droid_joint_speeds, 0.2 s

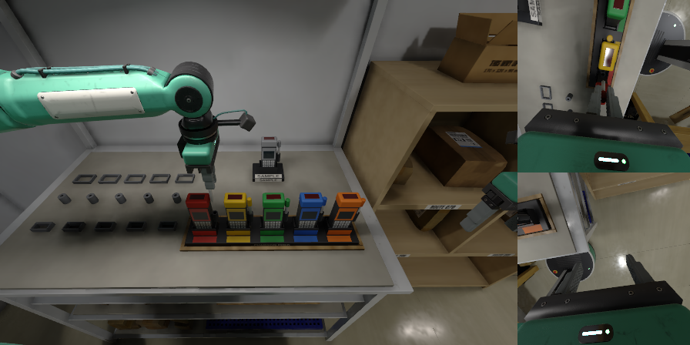R joints 113 87 -97 126 -80 102 -145, 403 -434 219, 0 -1 -100, 8 -100 1, 80. L joints 109 41 -94 119 107 -90 -8, 470 140 231, -1 0 -100, -100 -7 1, 10. Torso joints 613. Base. Camera 137 4 570, 74 5 -67, 7 -100 0

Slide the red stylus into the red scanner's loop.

[-0.01, 0.01, 0.00, 0.01, -0.01, -0.01, 0.00, 0.27, -0.19, 0.01, -0.12, 0.10, -0.27, 0.18, 0.09, 1.00, 0.004, 0.000, 0.000, 0.00]
